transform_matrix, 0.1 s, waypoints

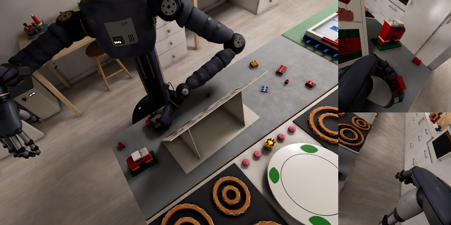R 609 -227 335, 0 0 -100, 97 25 0, 96, tips 15 -12 123, 21 106 124, 4 106 125, -13 107 122, -28 104 102. L 425 57 26, -3 -88 -47, -100 1 6, 21, tips 15 -22 124, 16 -71 126, 7 -45 63, -10 -43 56, -22 -42 51. Base. Camera 893 267 796, -55 -12 -83, 4 98 -17
right matrix: -0.254 0.967 -0.002 0.609 0.967 0.254 -0.002 -0.227 -0.002 -0.002 -1.000 0.335; gripper: 0.096; thumb: 0.015 -0.012 0.123; index: 0.021 0.106 0.124; middle: 0.004 0.106 0.125; ring: -0.013 0.107 0.122; little: -0.028 0.104 0.102
left matrix: 0.050 -0.998 -0.034 0.425 -0.466 0.007 -0.885 0.057 0.883 0.060 -0.465 0.026; gripper: 0.021; thumb: 0.015 -0.022 0.124; index: 0.016 -0.071 0.126; middle: 0.007 -0.045 0.063; ring: -0.010 -0.043 0.056; little: -0.022 -0.042 0.051
base: 0.000 0.000 0.000

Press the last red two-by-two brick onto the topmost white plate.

right matrix: -0.254 0.967 -0.002 0.610 0.967 0.254 -0.003 -0.226 -0.002 -0.003 -1.000 0.335
left matrix: 0.056 -0.998 -0.029 0.425 -0.461 0.000 -0.887 0.057 0.885 0.063 -0.461 0.028; gripper: 0.035; thumb: 0.015 -0.012 0.124; index: 0.015 -0.081 0.126; middle: 0.007 -0.043 0.070; ring: -0.010 -0.041 0.060; little: -0.021 -0.039 0.056
